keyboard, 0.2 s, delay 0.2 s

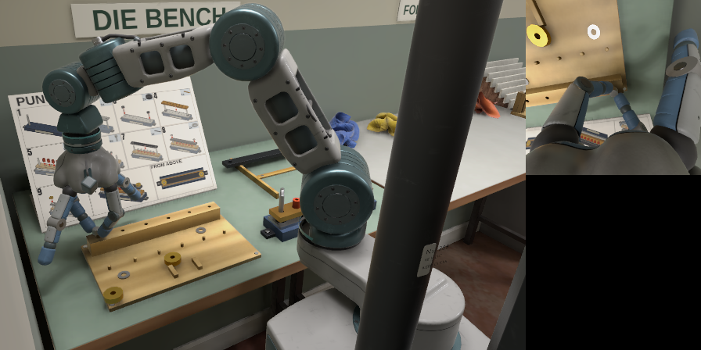R -288 454 677, 0 100 0, -93 0 38, 10, tips 0 -14 157, 116 0 145, 0 15 157, -116 0 145. Base. Camera 514, 2 44 90, 100 -4 0

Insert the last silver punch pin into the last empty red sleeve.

> d10 r27 w3 x10 index -4 0 3 ring 4 0 3
